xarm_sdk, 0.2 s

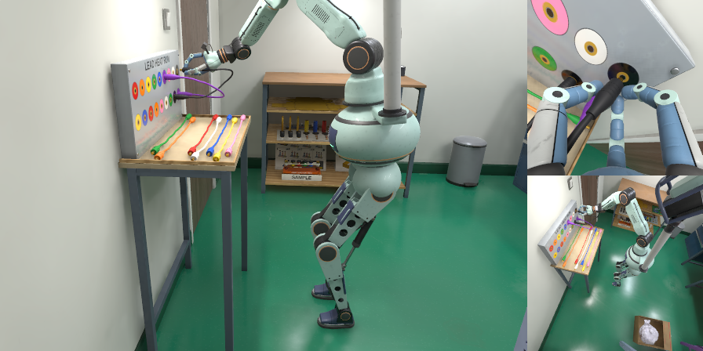R 677 -239 1037, 92 10 -38, 17 -97 15, 18, tips 0 -27 146, 14 10 143, -4 7 144. Base. Camera 273 1530 1245, 4 -93 -36, -100 -4 1
arm.set_servo_cartesian([676.8, -239.4, 1036.8, 158.7, -65.8, 29.3])
arm.set_gripper_position(110)
arm.move_thumb(0.0, -26.6, 146.1)
arm.move_index(13.6, 10.5, 142.8)
arm.move_middle(-4.3, 6.6, 143.9)
base.move(0.0, 0.0, 0.0)

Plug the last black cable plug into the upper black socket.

arm.set_servo_cartesian([675.3, -240.6, 1036.4, 154.1, -68.0, 35.1])
arm.set_gripper_position(109)
arm.move_thumb(0.0, -26.0, 146.2)
arm.move_index(14.4, 9.8, 143.0)
arm.move_middle(-4.4, 6.6, 143.9)
base.move(0.0, -0.1, 0.0)
